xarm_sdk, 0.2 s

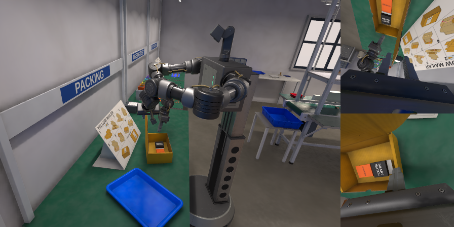R 428 -33 102, 24 14 -96, 2 -99 -14, 0. L 531 187 317, -3 -65 -76, 100 -1 -3, 31. Base. Camera 610 1115 774, -20 -89 -42, -98 18 8
right.set_servo_cartesian([427.6, -33.0, 102.1, -171.9, -14.0, -0.8])
right.set_gripper_position(0)
left.set_servo_cartesian([530.7, 187.5, 317.2, -177.9, 40.7, 90.6])
left.set_gripper_position(241)
base.move(0.0, 0.0, 0.0)

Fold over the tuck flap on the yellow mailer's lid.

right.set_servo_cartesian([426.9, -32.8, 102.4, -171.9, -14.1, -0.8])
left.set_servo_cartesian([529.6, 187.1, 318.1, -178.0, 40.6, 90.4])
